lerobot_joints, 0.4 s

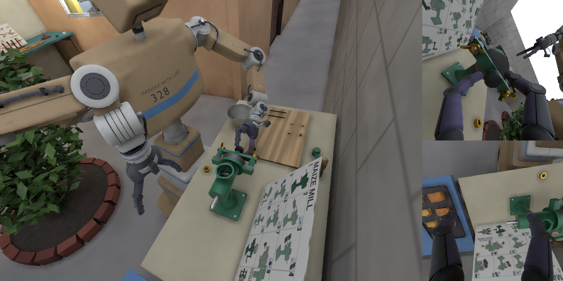R joints 134 48 -114 121 -84 28 69, 328 -319 299, 0 0 -100, 0 100 0, 126, tips 0 -74 146, 0 74 147. L joints 52 36 -98 88 16 30 -154, 391 2 168, 17 -99 0, -48 -8 88, 39, tips 0 30 147, 0 -26 146. Torso joints 512. Base. Camera 656 -426 754, -49 50 -72, 81 58 -14
{"right_j1.pos": 133.9, "right_j2.pos": 47.6, "right_j3.pos": -114.0, "right_j4.pos": 121.0, "right_j5.pos": -83.6, "right_j6.pos": 28.4, "right_j7.pos": 69.0, "right_grip.pos": 100, "right_thumb_x.pos": 0.0, "right_thumb_y.pos": -74.4, "right_thumb_z.pos": 146.1, "right_index_x.pos": 0.0, "right_index_y.pos": 73.7, "right_index_z.pos": 146.7, "left_j1.pos": 51.6, "left_j2.pos": 35.6, "left_j3.pos": -98.3, "left_j4.pos": 87.7, "left_j5.pos": 15.9, "left_j6.pos": 30.0, "left_j7.pos": -154.0, "left_grip.pos": 31, "left_thumb_x.pos": 0.0, "left_thumb_y.pos": 30.0, "left_thumb_z.pos": 147.0, "left_index_x.pos": 0.0, "left_index_y.pos": -25.8, "left_index_z.pos": 146.3, "t1.pos": 511.9, "forward.pos": 0.0, "left.pos": 0.0, "turn_left.pos": 0.0}

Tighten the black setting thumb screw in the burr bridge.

{"right_j1.pos": 133.9, "right_j2.pos": 47.5, "right_j3.pos": -114.0, "right_j4.pos": 120.9, "right_j5.pos": -83.6, "right_j6.pos": 28.4, "right_j7.pos": 69.0, "right_grip.pos": 100, "right_thumb_x.pos": 0.0, "right_thumb_y.pos": -74.4, "right_thumb_z.pos": 146.1, "right_index_x.pos": 0.0, "right_index_y.pos": 73.6, "right_index_z.pos": 146.8, "left_j1.pos": 50.9, "left_j2.pos": 35.8, "left_j3.pos": -98.7, "left_j4.pos": 88.8, "left_j5.pos": 16.3, "left_j6.pos": 29.5, "left_j7.pos": -154.9, "left_grip.pos": 28, "left_thumb_x.pos": 0.0, "left_thumb_y.pos": 27.0, "left_thumb_z.pos": 146.1, "left_index_x.pos": 0.0, "left_index_y.pos": -25.7, "left_index_z.pos": 146.2, "t1.pos": 511.9, "forward.pos": 0.0, "left.pos": 0.1, "turn_left.pos": 0.0}
